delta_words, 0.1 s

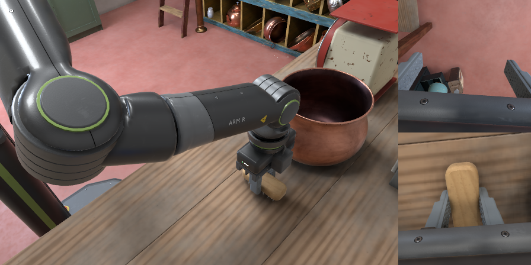R 84 503 352, 0 100 0, 74 0 68, 35. L -24 314 919, 0 100 0, -68 0 74, 110. Camera 525, -6 71 70, 100 9 0

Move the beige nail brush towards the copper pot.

R right 1 tipaway 0 open 36 L right 0 tipaway 0
